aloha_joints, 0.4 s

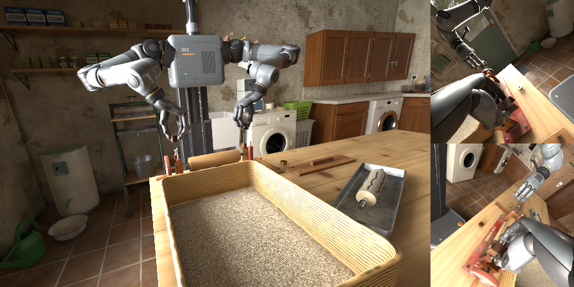R joints 20 66 -30 119 91 -71 -52, 453 -210 1007, 1 -9 -100, -4 99 -9, 19, tips 16 30 123, 25 64 125, 6 65 125, -14 59 121. L joints 48 73 -68 129 91 -44 -34, 415 92 1005, 0 -1 -100, 3 100 -1, 19, tips 16 -30 123, 25 -64 124, 6 -65 125, -14 -60 121. Torso joints 798. Base. Camera 1149 -296 1163, -91 31 -28, 34 94 -6
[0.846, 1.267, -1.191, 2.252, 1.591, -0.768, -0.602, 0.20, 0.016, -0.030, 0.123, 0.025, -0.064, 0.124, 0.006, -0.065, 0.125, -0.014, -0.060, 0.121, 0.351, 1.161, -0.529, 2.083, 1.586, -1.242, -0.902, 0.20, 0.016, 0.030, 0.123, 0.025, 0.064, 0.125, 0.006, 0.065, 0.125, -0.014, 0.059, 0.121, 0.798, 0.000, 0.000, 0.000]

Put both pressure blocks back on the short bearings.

[0.955, 1.090, -1.192, 2.007, 1.667, -0.832, -0.644, 0.04, 0.019, -0.047, 0.117, 0.024, -0.054, 0.121, 0.006, -0.059, 0.123, -0.013, -0.060, 0.121, 0.437, 1.098, -0.561, 1.974, 1.573, -1.275, -0.912, 0.04, 0.019, 0.049, 0.117, 0.024, 0.051, 0.121, 0.006, 0.058, 0.122, -0.013, 0.059, 0.121, 0.797, 0.000, 0.000, 0.000]
